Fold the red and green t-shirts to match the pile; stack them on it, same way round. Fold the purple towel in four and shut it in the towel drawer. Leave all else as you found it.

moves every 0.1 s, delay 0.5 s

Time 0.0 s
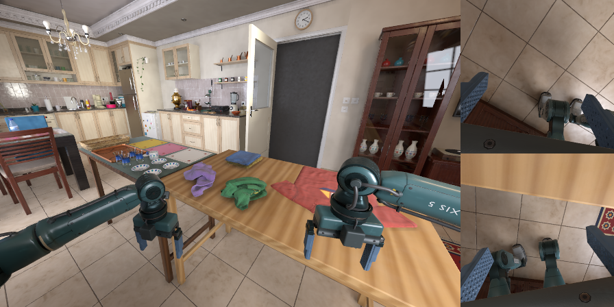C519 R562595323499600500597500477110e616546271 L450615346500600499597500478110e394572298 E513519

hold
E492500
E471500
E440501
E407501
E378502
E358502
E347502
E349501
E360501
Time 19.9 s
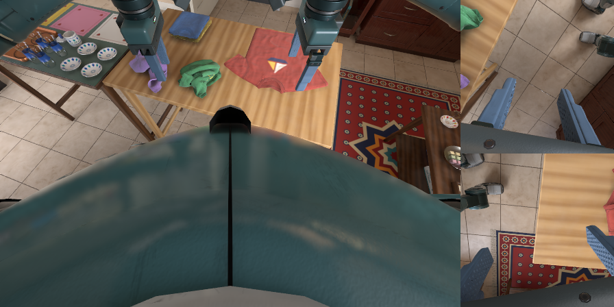C565 R544581341500600500501500600110e606536300 L459581341500600500500500400050e398543301 E500566

B546504452
B534503464
B521502478
hold
hold
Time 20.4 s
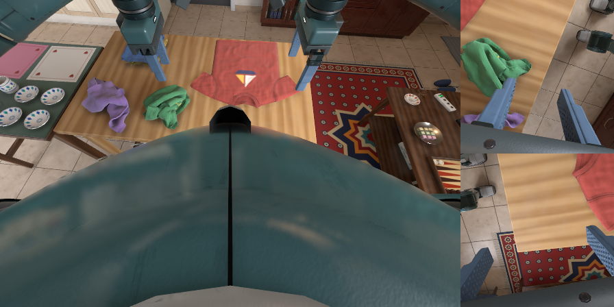C566 R544581341500600500501500600110e605536299 L459581341500600500500500400050e397543295 E500566

hold
hold
hold
hold
hold
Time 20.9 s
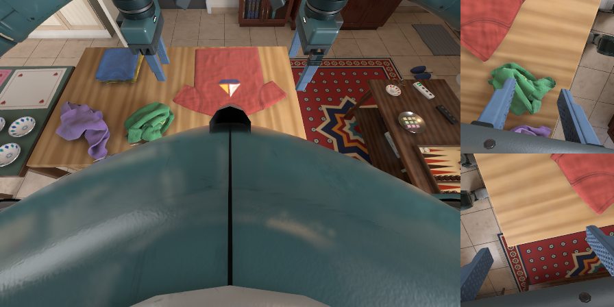C565 R544581341500600500501500600110e606536300 L459581341500600500500500400050e398543300 E500566

hold
E500488
E500463
E500435
E500420
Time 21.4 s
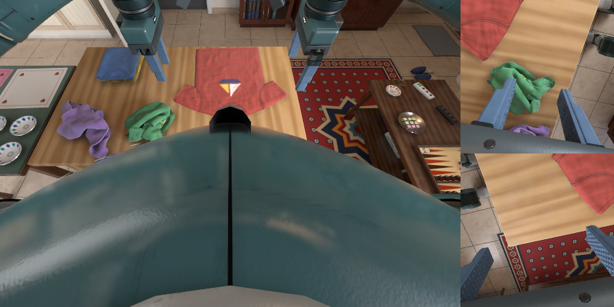C565 R544581341500600500501500600110e606536300 L459581341500600500500500400050e398543301 E500566

E500429
hold
hold
hold
hold
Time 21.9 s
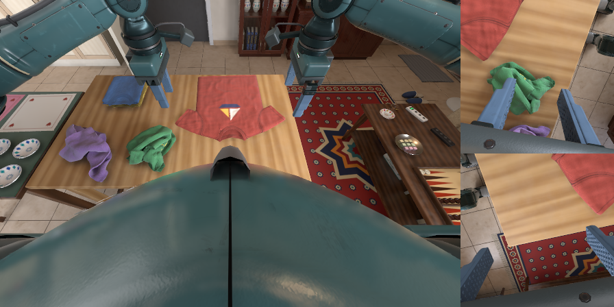C554 R544585338500600500501500600110e606540297 L459584338500600500500500400050e398547298 E500554

hold
hold
hold
R499515508500500500460 L502514507
R497529516500499500460 L505529514500499500500
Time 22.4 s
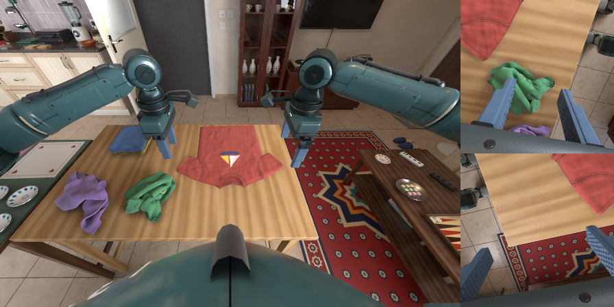C545 R544588336500600500501500600110e606543295 L459588336500600500500500400050e398550296 E500545

R497537521500499500460 L506537518
R497535521500499500460 L506536518500499500500
R497535519500499500460 L506535517
R496535519 L505535517500499500500
R497535520501499500500 L505535517
R497534520 L506535517501499500500
R497535519501499500500e484512506 L506535517
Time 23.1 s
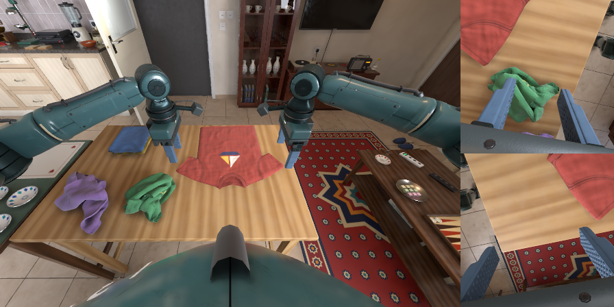C545 R543598341500600500500500600090e603547297 L460597341500600500501500400050e400554297 E500545

R497536520500499500500e481512507 L506536517501499500500
R497534520500499500500 L505535517
R496535520501499500500 L505535517500499500500
R496534520501499500500 L506534518
R497535519501499500500 L506536517500499500500e525509504
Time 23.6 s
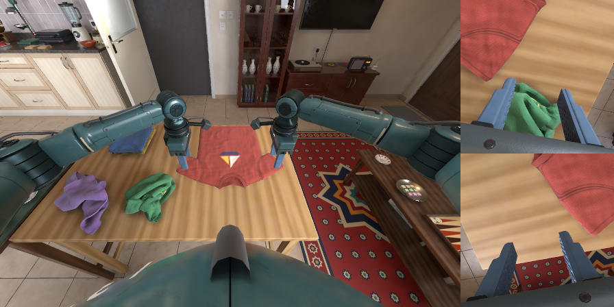C545 R542616352500600500498500600050e596556300 L463616350500600499502499400050e408562300 E500545

R498536516 L503536513
R499538512 L501538510
R500538510 L500538508
R500535509 L500536507
R500522506 L500522504
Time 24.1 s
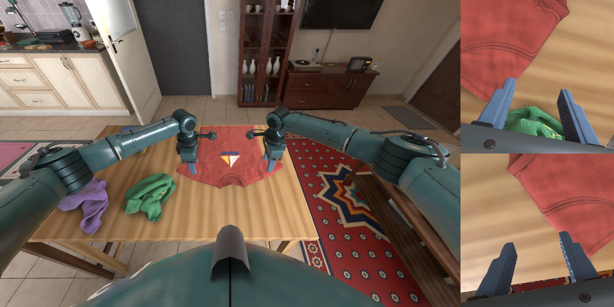C545 R540637363500600499496501600050e581565304 L467636360500600499504499400050e422570303 E500545

R500508502 L500507501
hold
hold
hold
R500501501 L500502500
